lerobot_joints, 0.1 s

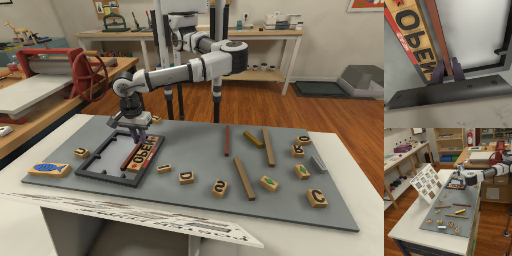R joints -44 89 97 113 94 84 115, 682 -97 35, 0 0 -100, -8 -100 0, 21. Torso joints 647. Base. Camera 1160 204 469, -79 -16 -59, -17 98 -4
{"j1.pos": -44.1, "j2.pos": 88.7, "j3.pos": 96.7, "j4.pos": 113.5, "j5.pos": 94.1, "j6.pos": 84.4, "j7.pos": 115.0, "grip.pos": 19, "t1.pos": 647.3, "forward.pos": 0.0, "left.pos": 0.0, "turn_left.pos": 0.0}

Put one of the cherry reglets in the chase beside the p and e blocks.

{"j1.pos": -44.2, "j2.pos": 88.7, "j3.pos": 96.7, "j4.pos": 113.5, "j5.pos": 94.1, "j6.pos": 84.5, "j7.pos": 115.0, "grip.pos": 24, "t1.pos": 647.3, "forward.pos": 0.0, "left.pos": 0.0, "turn_left.pos": 0.0}
